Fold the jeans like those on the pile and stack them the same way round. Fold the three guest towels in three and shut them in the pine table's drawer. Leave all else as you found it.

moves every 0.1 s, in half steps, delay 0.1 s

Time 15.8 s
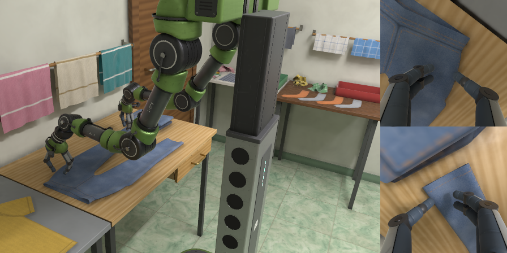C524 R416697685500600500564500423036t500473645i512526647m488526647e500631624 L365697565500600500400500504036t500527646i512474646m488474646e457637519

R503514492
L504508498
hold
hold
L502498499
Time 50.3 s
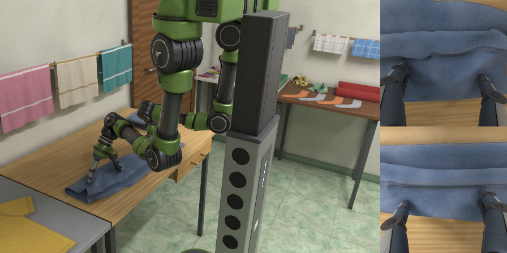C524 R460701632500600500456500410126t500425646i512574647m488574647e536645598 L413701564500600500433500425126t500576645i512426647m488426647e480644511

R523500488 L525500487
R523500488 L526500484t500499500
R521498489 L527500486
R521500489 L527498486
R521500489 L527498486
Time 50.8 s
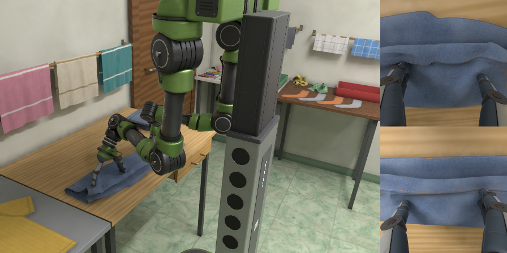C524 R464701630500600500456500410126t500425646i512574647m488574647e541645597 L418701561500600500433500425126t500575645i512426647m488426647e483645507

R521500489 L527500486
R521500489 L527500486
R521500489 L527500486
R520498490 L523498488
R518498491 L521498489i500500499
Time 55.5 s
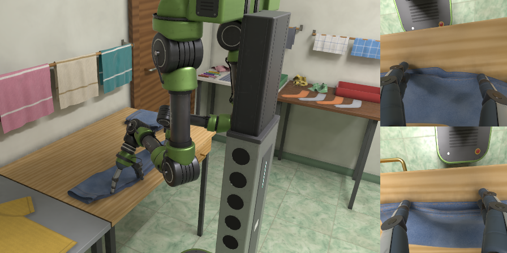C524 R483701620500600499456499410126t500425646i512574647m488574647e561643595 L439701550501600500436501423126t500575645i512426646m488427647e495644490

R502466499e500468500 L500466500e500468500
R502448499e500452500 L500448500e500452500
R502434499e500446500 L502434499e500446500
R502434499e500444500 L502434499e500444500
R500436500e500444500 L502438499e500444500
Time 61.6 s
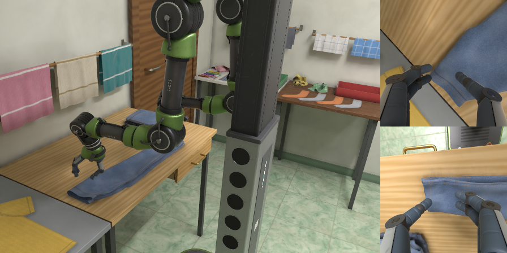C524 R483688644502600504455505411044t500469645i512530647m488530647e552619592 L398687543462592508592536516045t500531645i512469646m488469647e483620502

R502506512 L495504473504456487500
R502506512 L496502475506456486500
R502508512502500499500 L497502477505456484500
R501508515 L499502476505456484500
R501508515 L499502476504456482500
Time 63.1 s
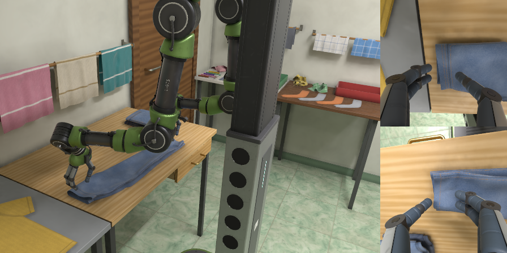C524 R483693652503600506454507411044t500469645i512530647m488530647e548620593 L398689530493600499556505583045t500531645i512469646m488469647e476619502

R502502504 L503496494503486492500
R502502504 L503496496502488495500
L503498496502492495500
L503498496501494497500
hold
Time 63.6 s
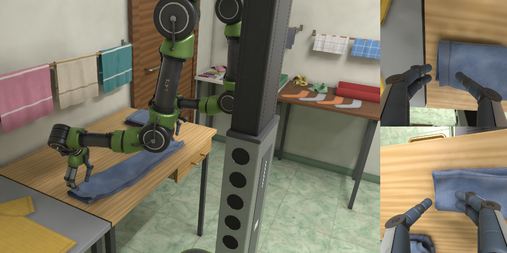C524 R483693653503600506454507411044t500469645i512530647m488530647e547620594 L398688529499600500547501588045t500531645i512469646m488469647e475619502

hold
hold
R501506502499500503500
R501512502496500505500
R504518503491500505500
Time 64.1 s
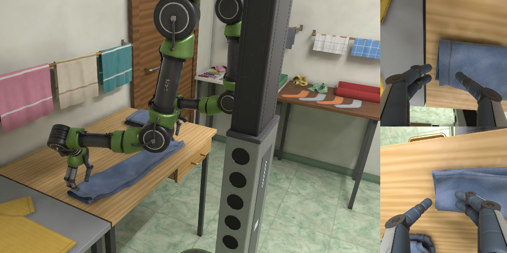C524 R483694653503600506454506411044t500469645i512530647m488530647e547620594 L398688529500600500546500589045t500531645i512469646m488469647e475619502

R504522503488500506500
R504524503486500507500
R504526503486500507500
R502524504489500508500
R502520504490500507500
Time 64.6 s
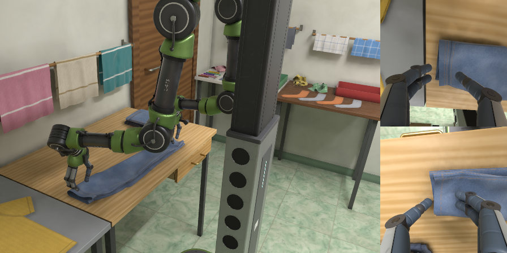C524 R484698654499600497454497411044t500469645i512530647m488530647e546620594 L398688529500600500546500589045t500531645i512469646m488469647e475619502

hold
R503506501496500502500
hold
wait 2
R502500499
R502502499
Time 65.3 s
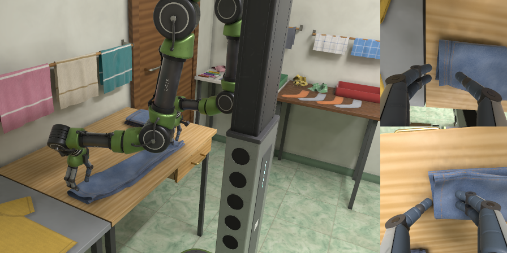C524 R484701654496600494454493411044t500469645i512530647m488530647e545620594 L398688529500600500546500589045t500531645i512469646m488469647e475619502

R502504499
R502506499
R502508499
R502508499
R502508499
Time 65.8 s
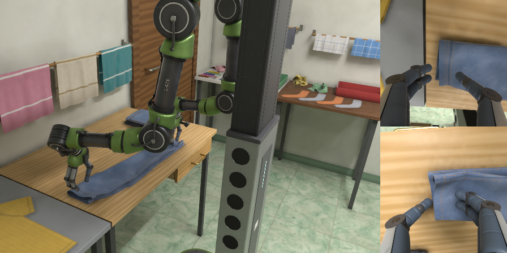C524 R484702654496600494454493411044t500469645i512530647m488530647e545620594 L398688529500600500546500589045t500531645i512469646m488469647e475619502

Rm500501500
R502504499
Ri500501500
Rt500499501
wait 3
R501506497t500504500i500497500m500497500
R500506496t500512497i500491498m500491498
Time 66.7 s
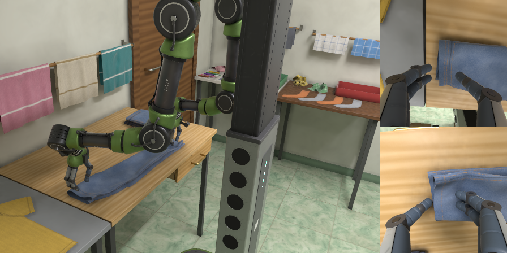C524 R484702654496600494454493412044t500469646i512530646m488530646e545620594 L398688529500600500546500589045t500531645i512469646m488469647e475619502

R498504492t500522493i500483496m500484496
R498504492t500528488i500477493m500478493
R501502493t500522490i500480494m500479494
R501502493t500512496i500487497m500487497
R501502493t500503502i500493500m500494500
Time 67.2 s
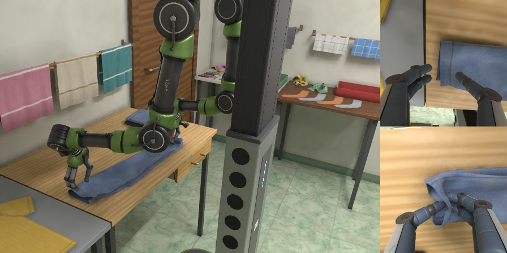C524 R483702653496600494454493411000t500495636i512512642m488511641e545620594 L398688529500600500546500589045t500531645i512469646m488469647e475619502

R498504492t500499503i500497501m500498501
R498506492t500501502i500496500m500497500
R498504492t500499502i500498500m500499501
R498504492t500504500i500495499m500495500
R497504490
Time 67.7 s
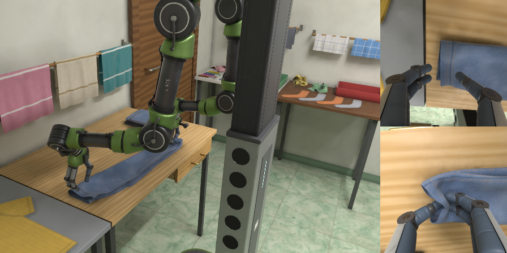C524 R482702652496600494454493412001t500492641i512510644m488510643e545620594 L398688529500600500546500589045t500531645i512469646m488469647e475619502

R497504490t500512495i500490497m500490497
R497504490t500515493i500488495m500488495
R497506490t500517491i500486494m500486494
R498504492t500518490i500485493m500485493
R499504494
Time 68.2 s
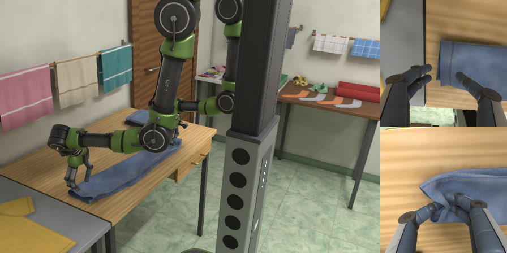C524 R482702650496600494454493411000t500493641i512508644m488508644e546620594 L398688529500600500546500589045t500531645i512469646m488469647e475619502

hold
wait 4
R502498495
R501490493
R500478491
R497464490502500499500
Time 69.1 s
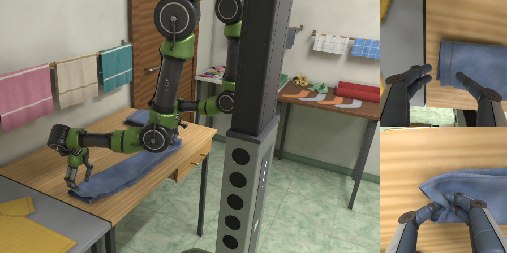C524 R481702649496600494454493412000t500494641i512508644m488508644e546620594 L398688529500600500546500589045t500531645i512469646m488469647e475619502

R493452486504500498500
R492446480
R489446474504500495500
R486450469504500495500
R483454464505500497500
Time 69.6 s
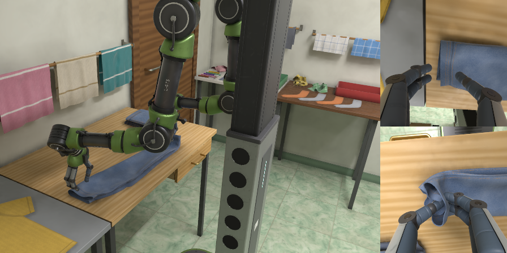C524 R480693646497600496454495411000t500494641i512508644m488508644e548620593 L398688529500600500546500589045t500531645i512469646m488469647e475619502

R481458460505500497500
R480460457505500497500
R479464455
R477468451504500498500
R476472449504500498500
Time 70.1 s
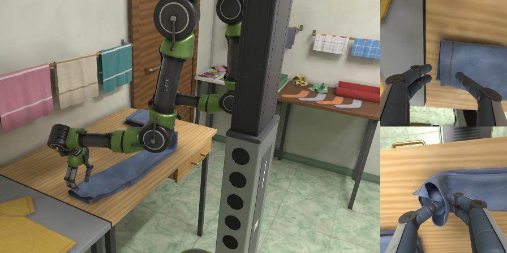C524 R476685639500600500454500411000t500494641i512508644m488508644e549619594 L398688529500600500546500589045t500531645i512469646m488469647e475619502

R475476448504500498500
R476478449504500498500
R477480451504500498500
R479484455504500498500
R481488465
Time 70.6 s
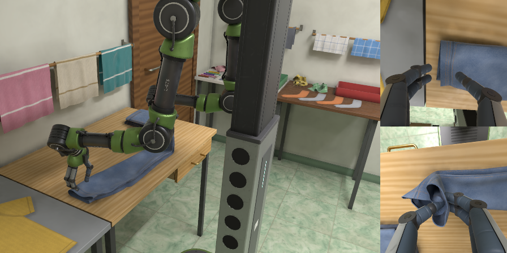C524 R471680629501600503454503411000t500494641i512507644m488508644e547620596 L398688529500600500546500589045t500531645i512469646m488469647e475619502

R488492472502500499500
R493494483
hold
hold
hold
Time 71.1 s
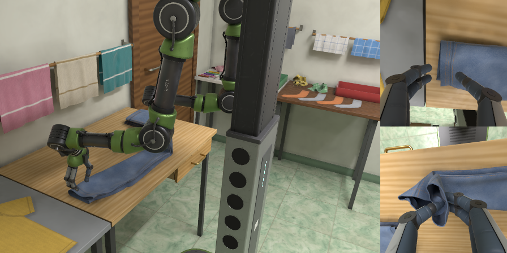C524 R468678624502600504454505411000t500494641i512507644m488508644e545620597 L398688529500600500546500589045t500531645i512469646m488469647e475619502

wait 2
R499500494
R496502488
R490504476502500499500
R483506468
R479508459504498498500
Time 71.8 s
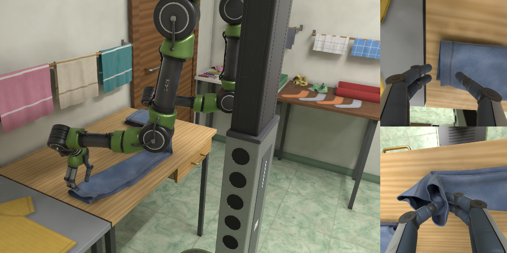C524 R467679621502600504454505411000t500494641i512507644m488508644e544620597 L398688529500600500546500589045t500531645i512469646m488469647e475619502

R476512454
R476514449501498497500
R476516449501498497500
R477520451503498496500
R478524453504498498500
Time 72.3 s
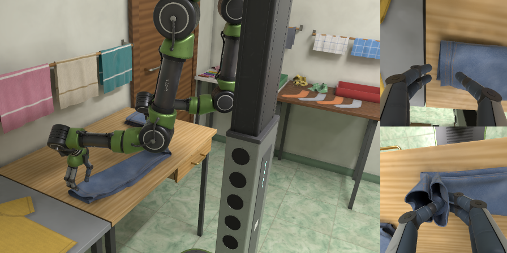C524 R462682612504600506455507411000t500494641i512507644m488508644e538620597 L398688529500600500546500589045t500531645i512469646m488469647e475619502

R479528455
R480532457504498498500
R480534458
R481536460504498498500
R482540462504498498500
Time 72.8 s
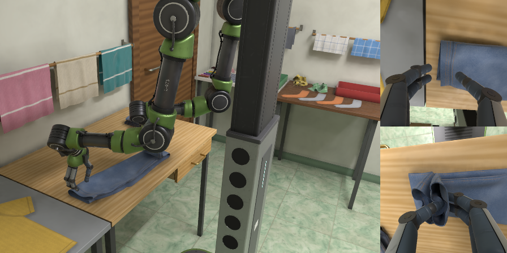C524 R457688603505599509456510411000t500494641i512507644m488508644e531619596 L398688529500600500546500589045t500531645i512469646m488469647e475619502

R483542464504500498500
R485542467504500498500
R488538472504500498500
R492532480504500498500
R494522485
